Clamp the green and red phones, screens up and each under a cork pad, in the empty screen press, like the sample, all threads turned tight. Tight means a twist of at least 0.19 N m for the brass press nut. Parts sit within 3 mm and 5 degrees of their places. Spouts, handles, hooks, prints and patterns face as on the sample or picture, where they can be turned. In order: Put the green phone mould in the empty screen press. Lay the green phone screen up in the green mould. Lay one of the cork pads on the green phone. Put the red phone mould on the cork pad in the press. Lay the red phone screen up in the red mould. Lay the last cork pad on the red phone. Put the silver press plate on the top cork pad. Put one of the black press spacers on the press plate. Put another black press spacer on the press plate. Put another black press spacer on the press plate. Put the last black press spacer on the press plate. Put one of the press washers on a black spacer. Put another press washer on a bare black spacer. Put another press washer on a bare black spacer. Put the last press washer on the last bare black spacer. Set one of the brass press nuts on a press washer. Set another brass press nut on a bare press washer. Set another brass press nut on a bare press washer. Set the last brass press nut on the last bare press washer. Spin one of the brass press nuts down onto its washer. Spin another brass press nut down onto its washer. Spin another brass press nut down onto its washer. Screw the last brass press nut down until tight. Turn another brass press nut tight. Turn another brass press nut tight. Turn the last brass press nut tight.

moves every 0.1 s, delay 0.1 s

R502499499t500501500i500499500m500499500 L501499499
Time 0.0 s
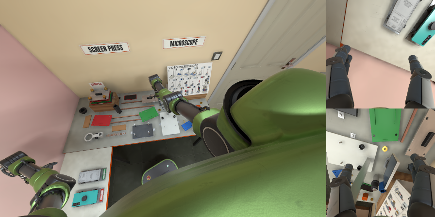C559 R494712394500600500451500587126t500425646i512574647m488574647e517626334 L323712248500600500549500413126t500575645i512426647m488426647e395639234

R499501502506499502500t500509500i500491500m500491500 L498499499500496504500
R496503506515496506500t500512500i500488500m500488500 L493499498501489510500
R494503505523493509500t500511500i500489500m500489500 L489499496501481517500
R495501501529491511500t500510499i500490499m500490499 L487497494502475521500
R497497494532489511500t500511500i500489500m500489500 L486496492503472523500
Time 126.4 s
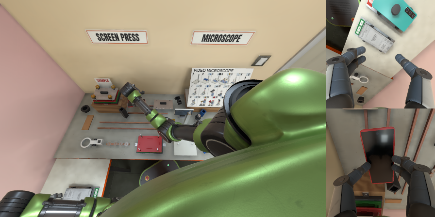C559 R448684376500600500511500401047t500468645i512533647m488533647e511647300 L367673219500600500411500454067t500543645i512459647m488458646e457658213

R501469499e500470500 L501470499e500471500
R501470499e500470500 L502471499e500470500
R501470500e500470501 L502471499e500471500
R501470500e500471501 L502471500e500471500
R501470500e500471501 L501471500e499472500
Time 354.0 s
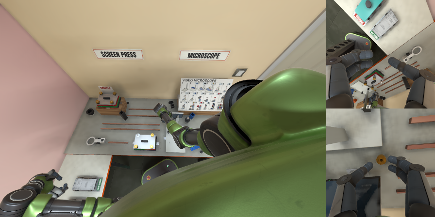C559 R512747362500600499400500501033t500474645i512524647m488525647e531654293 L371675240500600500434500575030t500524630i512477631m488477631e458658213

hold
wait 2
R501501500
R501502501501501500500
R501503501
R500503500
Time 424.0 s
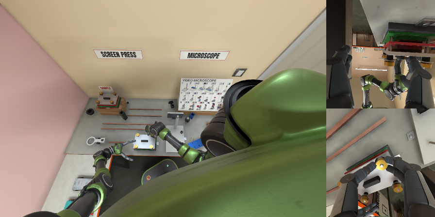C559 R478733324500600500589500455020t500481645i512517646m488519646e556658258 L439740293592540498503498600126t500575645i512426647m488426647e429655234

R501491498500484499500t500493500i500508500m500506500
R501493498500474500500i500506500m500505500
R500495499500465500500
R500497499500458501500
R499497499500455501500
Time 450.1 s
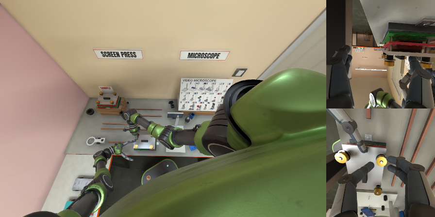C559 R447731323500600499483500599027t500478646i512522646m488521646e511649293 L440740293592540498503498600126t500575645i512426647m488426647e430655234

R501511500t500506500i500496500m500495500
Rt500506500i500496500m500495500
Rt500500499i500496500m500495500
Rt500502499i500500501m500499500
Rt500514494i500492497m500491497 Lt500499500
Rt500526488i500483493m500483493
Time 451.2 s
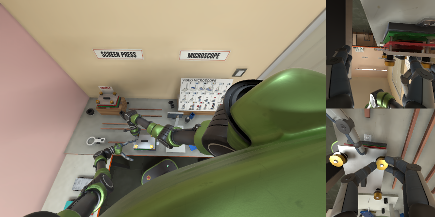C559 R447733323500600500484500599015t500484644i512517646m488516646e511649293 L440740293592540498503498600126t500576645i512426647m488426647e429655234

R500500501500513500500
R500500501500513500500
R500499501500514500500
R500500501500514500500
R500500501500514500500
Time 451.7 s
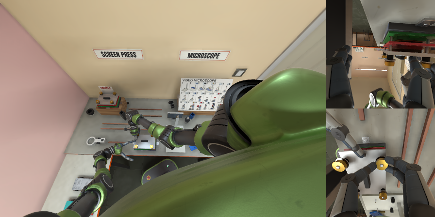C559 R447733323500600500501500600015t500484644i512517646m488516646e513650292 L440740293592540498503498600126t500575646i512426647m488426647e429655234

R500500501500514500500
R500499501500514500500
R500499501500514501500
R500500501500514501500
R500500501500514501500
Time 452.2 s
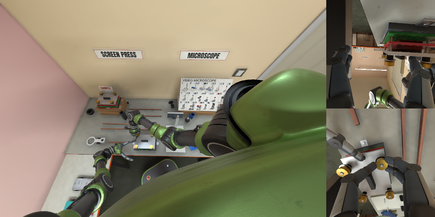C559 R447733323500600499520501598015t500484644i512517646m488516646e516652291 L440740293592540498503498600126t500575646i512426647m488426647e429655234

R500499501500514500500
R500499501500514500500
R500499501500514500500
R500500501500514500500
R500500501500514500500
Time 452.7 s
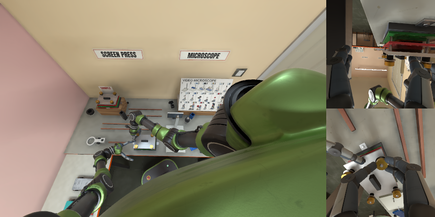C559 R447733323500600499536501593015t500484644i512517646m488516646e518653289 L440740293592540498503498600126t500575646i512426647m488426647e429655234

R500499501501514500500 Lt500498500
R500499501501514501500
R500499501500514501500
R500499501500514501500
R500500501500514500500
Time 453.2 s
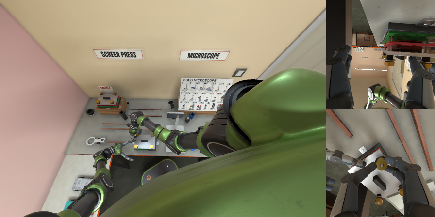C559 R447733323500600500552500585015t500484644i512517646m488516646e521654287 L440740293592540498503498600126t500575645i512426647m488426647e429655234

R500499501500514500500
R500499501500514500500 L500502499t500499501
R500499501500514500500
R500499501500514500500t500529485
R500500501500514501500
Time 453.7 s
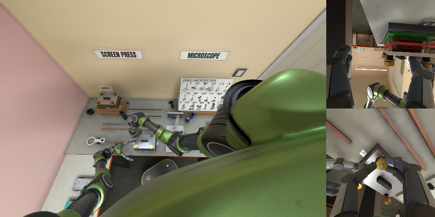C559 R446733323500600499567500574015t500484644i512517646m488516646e524655285 L440740293592540498503498600126t500575645i512426647m488426647e429655234

R500500501500514501500 Lt500499501
R500499501501514501500
R500499501501514500500 L501502499
R500499501500514500500
R500499501500514500500
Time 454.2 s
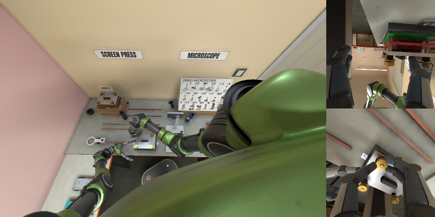C559 R446734324500600500580500559015t500484644i512517646m488516646e527656283 L439740293592540498503497600126t500575646i512426647m488426647e429655235

R500499501500514500500
R500499501500513501500
R500499501500513501500 Lt500499500
hold
R500499501501506500500
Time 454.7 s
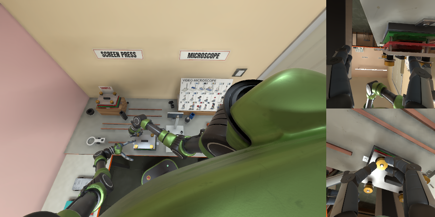C559 R446734324500600499589500546015t500484644i512517646m488516646e529657281 L440740293592540499503497600126t500575646i512426647m488426647e429655234

hold
hold
hold
Ri500477489m500476488 Lt500499500
hold
R501499501500504501500
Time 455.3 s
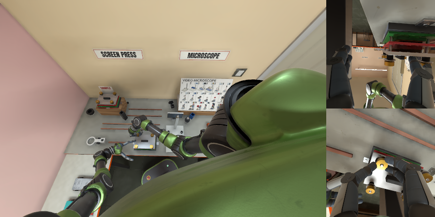C559 R446734324500600500591500541015t500484644i512517646m488516646e529657281 L440740293592540498503497600126t500575645i512426647m488426647e429655234

R501499501500508501500
R500499501500512500500
R500499501500513500500
R500499501500514500500
R501499501500514500500 Lt500499501
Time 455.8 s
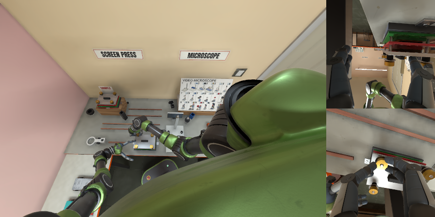C559 R446734324500600500595500530015t500484644i512517646m488516646e530657280 L440740293592540498503497600126t500575645i512426647m488426647e429655234

R500499501500514500500
R500499501500514500500
R500499501500513501500
R501499501501514501500t500528486
R501499501501514501500
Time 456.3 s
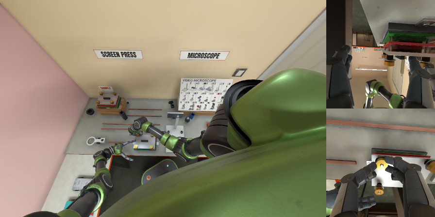C559 R446734324500600499599500512015t500484644i512517646m488516646e532658278 L440740293592540498503497600126t500575646i512426647m488426647e429655235

R501499501501514500500
R500499501500514500500
R500499501500514500500
R500499501500514500500 L501501499
R500499501500514500500
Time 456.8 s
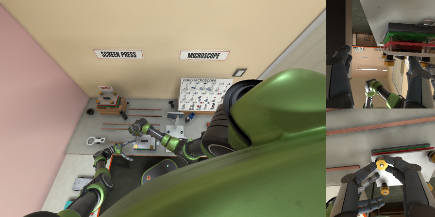C559 R446734324500600500600500494015t500484644i512517645m488516646e534658276 L440740293592540498503497600126t500575646i512426647m488426647e429655235

R501499501500513500500 L501502499
R501499501500514500500 Lt500499500
R501499501500514500500
R501499501501513500500
R501499501501510501500
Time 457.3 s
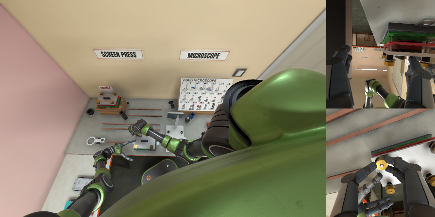C559 R446734324500600499597500474015t500484644i512517645m488516646e535658275 L440740293592540498503498600126t500575645i512426647m488426647e429655235

hold
hold
R500499500500501500500
hold
hold
R501499501500505500500
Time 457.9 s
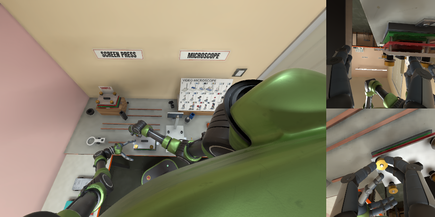C559 R446734324500600500595500470016t500484644i512517646m488516646e535658275 L440740293592540498503497600126t500575645i512426647m488426647e429655234

R501499501500508500500
R501499501500508500500
Lt500499501
hold
hold
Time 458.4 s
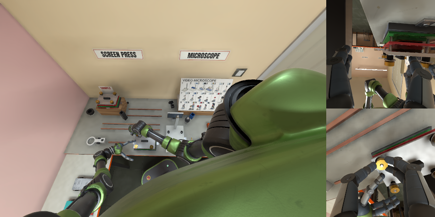C559 R446734324500600500593500464016t500484644i512517646m488516646e535658275 L440740293592540498503497600126t500575645i512426647m488426647e429655235

hold
R501499501500503500500
R501499501500505500500
hold
hold
Rt500528487i500476489m500474488
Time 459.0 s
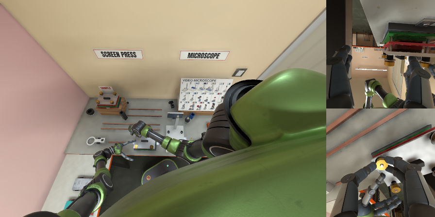C559 R446733324500600499592500461016t500484645i512517646m488517646e535658275 L440740293592540498503497600126t500575646i512426647m488426647e429655235

Lt500499500
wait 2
Rt500515494i500488495m500486494
Rt500500499i500499500m500499500
R501499500t500498500i500501500m500501500
R501497500t500497500i500502500m500502500
R501489499500499500500t500497500i500503500m500503500
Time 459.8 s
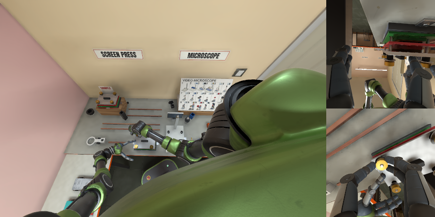C559 R446733324500600500592500460021t500481645i512519646m488519647e535658275 L440740293592540498503497600126t500575645i512426647m488426647e429655234

R503480497500495500500t500494500i500507500m500506500
R509473492500485500500t500494500m500506500 L501501499
R518473486500473500500i500504500m500504500
R525478480500462500500
R528483478500455500500 L501502499
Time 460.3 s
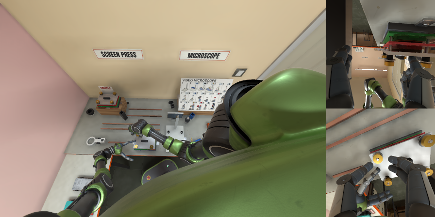C559 R451725321500600500598500482034t500474645i512525646m488525647e540659272 L440740293592540498503498600126t500575645i512426647m488426647e429655234

R528489477500451500500
R527493477500450501500
R526496478500450501500
R526499478500450500500
R526499479500450500500
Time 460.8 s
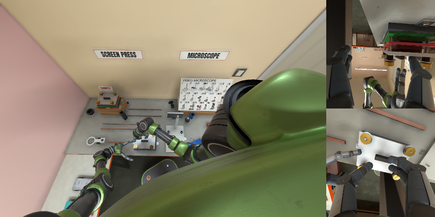C559 R461722312500600501589500546034t500474645i512525646m488525647e545659268 L439740293592540499503497600126t500575645i512426647m488426647e429655234

R526500479499450500500
R527502478499450500500
R528504477499450500500
R529507476500451499500
R529510477500454499500
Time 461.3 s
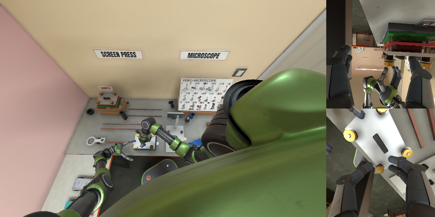C559 R471723304500600501541500591034t500474645i512525646m488525647e547659267 L440740293592540499503497600126t500575645i512426647m488426647e429655234

R524514480499461499500
R519517485499469499500
R511514491499480500500
R506509495
hold
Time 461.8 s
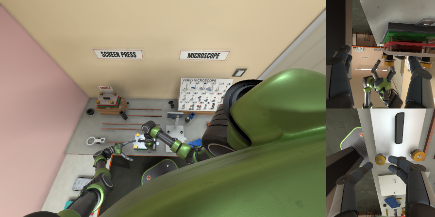C559 R478728298500600500503500600034t500474645i512525646m488525647e548659266 L439740293592540499503497600126t500575645i512426647m488426647e429655234

hold
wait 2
R500503499t500504500i500496500m500495500
R499508499 Lt500500501
R499512499t500504500m500495500
R500514499t500504500i500496500m500495500
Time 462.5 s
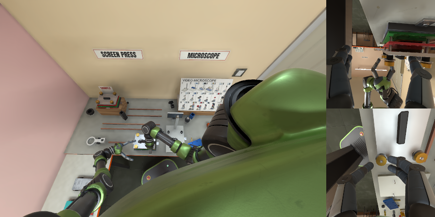C559 R478730298500600500501500600028t500477645i512522646m488522647e548659267 L439740293592540499503497600126t500575646i512426647m488426647e429655234

R500510500t500504500i500496500m500495500 L501501499t500500499
Rt500504500m500495500 Lt500500499
Rt500504500i500496500m500501500
Rt500499500i500496500m500501500 L501502499
Rt500501500i500501500m500499500
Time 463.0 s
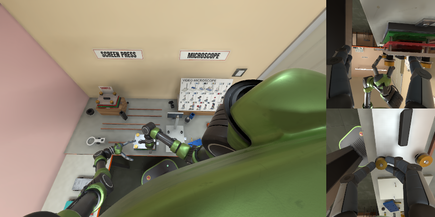C559 R478733298500600500501500600020t500481645i512518647m488519647e547659267 L439740293592540498503498600126t500575645i512426647m488426647e429655234

Rt500512495i500492497m500488496
Rt500521490i500485494m500482493
R501500499500503500500t500521490i500483494m500482493
R500500500500516500500i500484494
R500500500500532500500t500520491i500484494m500482493
R500500500500545500500
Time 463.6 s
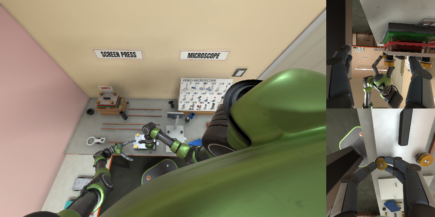C559 R478733298500600500508500600015t500484644i512516646m488516646e549659266 L440740293592540498503498600126t500575645i512426647m488426647e429655235

R500499500500549500500t500524488i500482492m500480491
R500499500500541500500t500526486i500479491m500478490
R500499500500530500500t500528485i500478490m500476489
R500499500500521501500
R500499500500516501500
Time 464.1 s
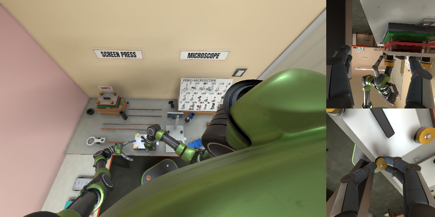C559 R478733298501600500558499581015t500484644i512516645m488515646e555658261 L439740293592540498503498600126t500575645i512426647m488426647e429655235

R500499500500514501500
R500499500500514500500
R500499500500514500500
R500499500500514500500 Lt500499501
R501499500500513500500
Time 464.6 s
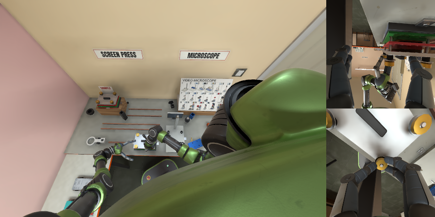C559 R478733298501600500572500569015t500484644i512516645m488515646e557658260 L439740293592540498503498600126t500575645i512426647m488426647e429655235

R501499500501513501500
R501499500501513501500
R501499500500514500500
R500499500500514500500
R500499500500514500500 L501501499
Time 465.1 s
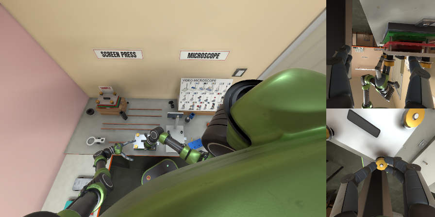C559 R478733298500600500584500554015t500484644i512516645m488515646e560657258 L439740293592540499503497600126t500575646i512426647m488426647e429655235

R501499500500513500500
R501499500500513501500 L501502499
R501499500500513501500
R501499500500514501500 Lt500500499
R501499500500514500500
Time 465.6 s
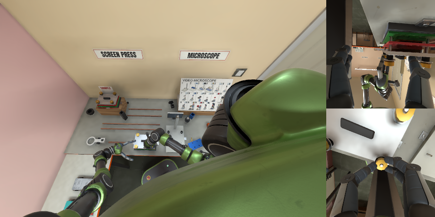C559 R478733298500600500593500538015t500484644i512516645m488515646e562656256 L440740293592540499503498600126t500575646i512426647m488426647e429655235

R501499500500514500500
R500499500500513500500
R501499500500513500500 L500501499
R501499500500513500500
R501499500501514500500 Lt500500501
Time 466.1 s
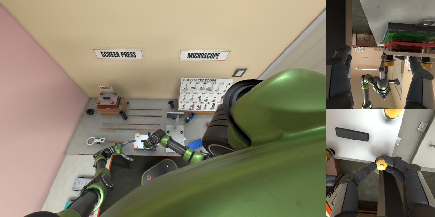C559 R478733298500600500598500522015t500484644i512516645m488515646e564656256 L440740293592540498503498600126t500575645i512426647m488426647e429655235

R501499500501514500500 L501502499
R501499500500514500500
R501499500500511501500 L501502499
R501500499500498500500
hold
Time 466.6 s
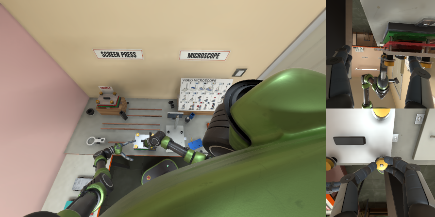C559 R478733299500600500600500505015t500484644i512516645m488516646e566655256 L439740293592540498503498600126t500575646i512426647m488426647e429655235

hold
hold
hold
R501499500500503500500
R501499500500505500500
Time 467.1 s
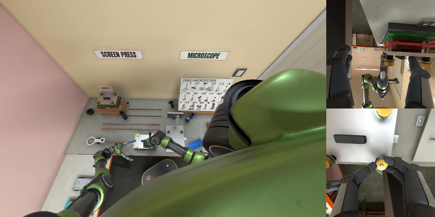C559 R478733298501600500599499511015t500484644i512516645m488516646e565656256 L439740293592540499503498600126t500575646i512426647m488426647e429655234

Lt500500499
R501499500500504501500 L501501499
hold
hold
hold
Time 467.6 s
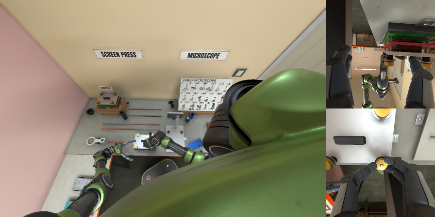C559 R478733298500600500600500508015t500484644i512516645m488516646e566655256 L440740293592540498503498600126t500575645i512426647m488426647e429655234

Rt500521490i500484493m500481491 L500502499
Rt500507497i500494498m500493498
Rt500499500i500501500m500501500 Lt500500501
R501497499t500498500i500502500m500502500
R500493499t500498500i500504500m500503500
R501486499t500497500i500504500m500503500 L501501499
R501477499t500487500i500514500m500513500 L501498499
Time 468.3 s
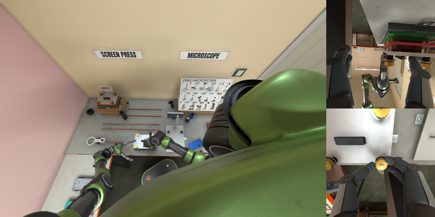C559 R478733299500600500600500507021t500480644i512518646m488519647e566655255 L439740293592540498503498600126t500575646i512426647m488426647e429655235

R501470499t500482501i500519501m500518500 L500493499
R500464500i500516501m500516500 L497482499
R500461499t500491501 L492471500
R501463499 L485462500
R501467499 L479458500
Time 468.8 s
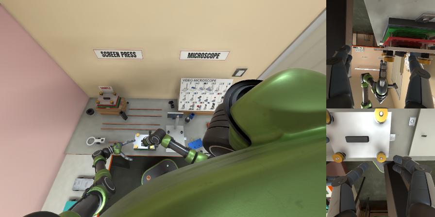C559 R478720298500600500600500506058t500462645i512537647m488537647e569655254 L438734293592540498503499600126t500575646i512426647m488426647e434657229

R501474499t500499500 L477462499
R501480499 L479470499
R501487500 L485481500
hold
hold
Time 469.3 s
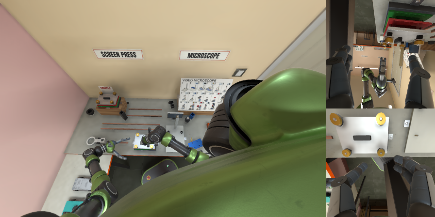C559 R478711298500600500600500506059t500461646i512538647m488538647e569654254 L431723293591540498502500600126t500575646i512426647m488426647e435657227

R500499499 L499498499
hold
hold
hold
hold
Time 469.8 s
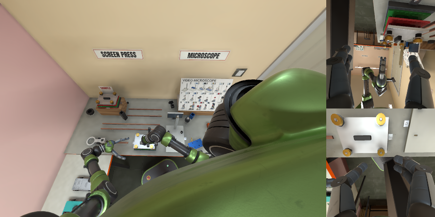C559 R478711298500600500600500506060t500461646i512538647m488538647e569654254 L429722293592540498502500600126t500575646i512426647m488426647e434657227

hold
hold
hold
hold
hold
